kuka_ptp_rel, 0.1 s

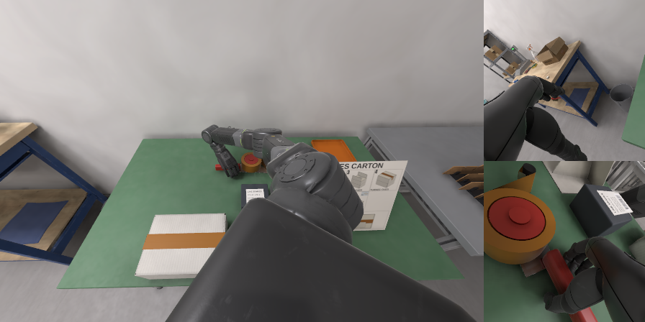R joints 44 47 -55 52 72 -106 -162, 363 -481 17, 1 -10 -99, -95 31 -4, 44, tips 24 13 124, 22 75 124, 4 69 120, -12 73 119, -25 69 111. L joints 84 74 -72 127 56 -62 50, 468 266 380, 30 -4 -95, -94 16 -30, 96, tips 15 13 123, 21 -102 125, 4 -106 125, -13 -107 122, -28 -104 102. Torso joints 379. Base. Head -57 49. Camera 35 -66 688, 36 -55 -75, -84 -54 0

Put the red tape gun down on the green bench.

R: PTP_REL {A1 0.00, A2 0.14, A3 0.07, A4 0.30, A5 0.06, A6 -0.15, A7 0.15}
R: GRIP(75.5)
R: SET_thumb({thumb_x -0.5, thumb_y 1.6, thumb_z 1.3})
R: SET_index({index_x -0.1, index_y -8.9, index_z 2.0})
R: SET_middle({middle_x 0.4, middle_y 5.8, middle_z 1.0})
R: SET_ring({ring_x -0.1, ring_y 8.9, ring_z 0.7})
R: SET_little({little_x -1.6, little_y 4.9, little_z -1.5})
